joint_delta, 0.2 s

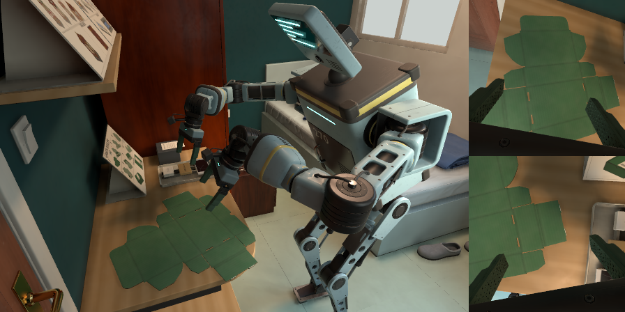R joints 105 45 -75 97 73 -82 33, 598 -230 962, 33 10 -94, 29 -96 0, 110. L joints 110 33 -81 106 59 -78 72, 584 90 998, 54 -17 -83, -8 -99 15, 110. Torso joints 420. Base. Camera 709 795 1517, -25 -84 -49, -95 31 -3

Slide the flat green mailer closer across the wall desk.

L498505496495531430550500 B500500500
